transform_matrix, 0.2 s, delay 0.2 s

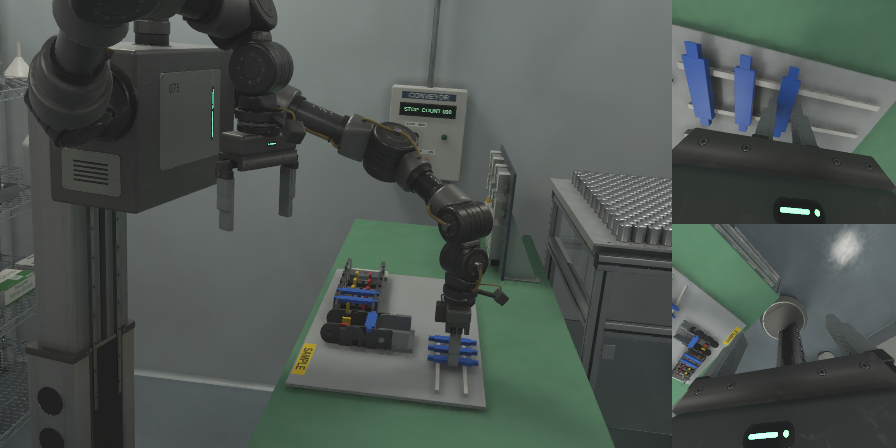R 391 -260 408, 0 0 -100, -33 -94 0, 110. L 621 218 35, 0 0 -100, 19 -98 0, 21. Base. Camera 839 -1237 687, -31 92 -26, 94 33 6
right matrix: 0.943 -0.333 0.005 0.391 -0.333 -0.943 0.003 -0.260 0.003 -0.004 -1.000 0.408; gripper: 0.110
left matrix: 0.981 0.195 -0.001 0.621 0.195 -0.981 0.000 0.218 -0.001 -0.001 -1.000 0.035; gripper: 0.021
base: 0.000 0.000 0.000

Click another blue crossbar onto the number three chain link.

right matrix: 0.943 -0.333 0.005 0.390 -0.333 -0.943 0.003 -0.260 0.004 -0.004 -1.000 0.408
left matrix: 0.981 0.195 0.000 0.619 0.195 -0.981 0.001 0.220 0.000 -0.001 -1.000 0.076; gripper: 0.000
